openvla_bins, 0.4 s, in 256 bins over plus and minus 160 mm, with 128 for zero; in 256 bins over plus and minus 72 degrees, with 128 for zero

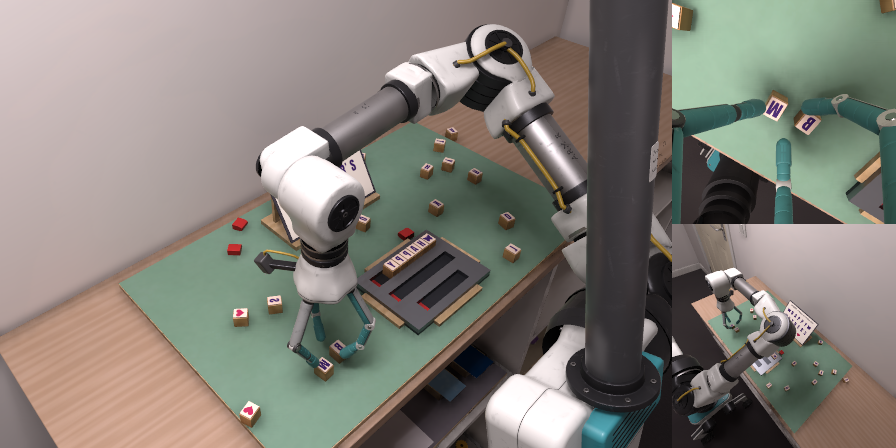R -14 187 872, 0 75 67, 65 -51 57, 39, tips 0 -26 200, 22 12 199, -22 12 199. Base. Camera 780, 0 -75 -66

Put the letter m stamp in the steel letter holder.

127 129 128 128 128 128 57 128 128 128 128 128 128 128 128 128 128 128 128
